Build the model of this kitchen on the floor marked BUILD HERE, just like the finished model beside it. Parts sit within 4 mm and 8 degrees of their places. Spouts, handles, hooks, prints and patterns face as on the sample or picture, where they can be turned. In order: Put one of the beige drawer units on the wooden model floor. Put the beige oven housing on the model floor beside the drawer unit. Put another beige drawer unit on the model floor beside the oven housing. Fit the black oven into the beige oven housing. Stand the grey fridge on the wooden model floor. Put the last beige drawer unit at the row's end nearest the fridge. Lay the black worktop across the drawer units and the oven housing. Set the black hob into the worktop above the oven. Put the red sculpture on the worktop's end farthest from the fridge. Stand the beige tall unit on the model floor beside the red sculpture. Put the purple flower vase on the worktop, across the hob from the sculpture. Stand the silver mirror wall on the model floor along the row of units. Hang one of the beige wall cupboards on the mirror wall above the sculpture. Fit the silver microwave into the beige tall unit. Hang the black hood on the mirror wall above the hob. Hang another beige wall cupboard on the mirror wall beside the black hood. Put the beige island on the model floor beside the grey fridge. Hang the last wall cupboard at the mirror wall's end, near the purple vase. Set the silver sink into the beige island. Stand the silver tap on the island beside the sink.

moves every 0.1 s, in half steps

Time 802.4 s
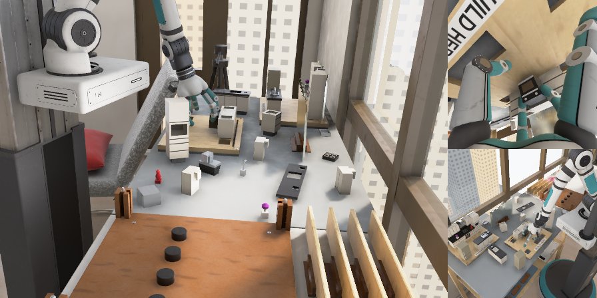C522 R487617607536593499593464492071t500457647i612464630m526535646r474535646l387463629e436465578

R507500498499500504500
Rr515497497
hold
Rm485497497
hold
R499502498t500499500r514498497
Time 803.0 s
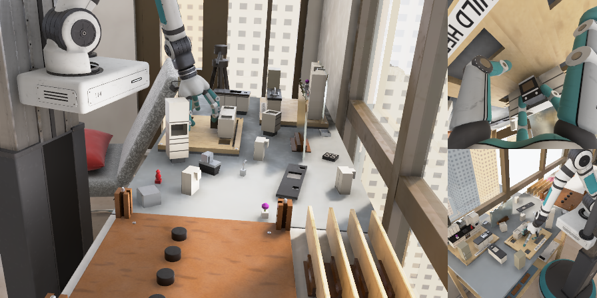C522 R488617607535594499593465492071t500457647i612464630m526536647r475535647l387463629e436466578

Rt500495500m488500497r511502497
R499502498t500492500m490504498r509505498
R499504498t500490500m493508498r506509498
Rm495508498r505508498
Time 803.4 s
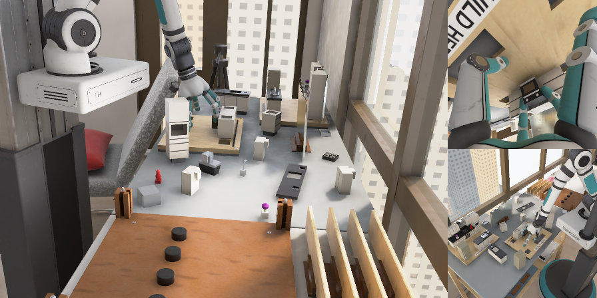C522 R488618606535594499593465492084t500448647i612464630m526542647r474542646l387463629e437466578

R500502498m496506498r504506498
Rm496504499r504504499
Rm496503499
R498500500
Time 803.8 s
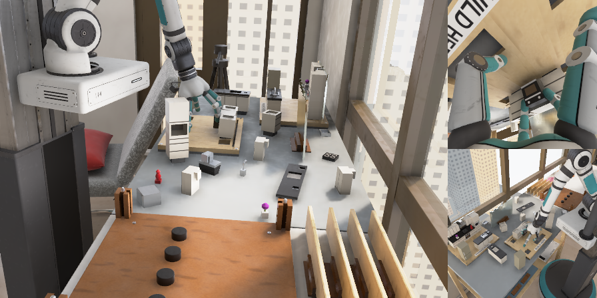C522 R488618606535594499593465492092t500446647i612464630m526547646r473547646l387463629e437466578

Rr504501500
Rm497500500
Rm498499500r503500500
Rm499498501
Rr502499501
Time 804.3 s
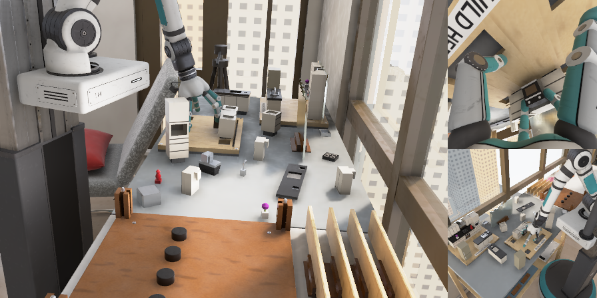C522 R488618607535594499593465492093t500446647i612464630m527548646r473547646l387463629e437466578

Rm500497501
Rm500497500r501499501
Rm501497500r500499500
R499500498t500499500m502498500r499499500
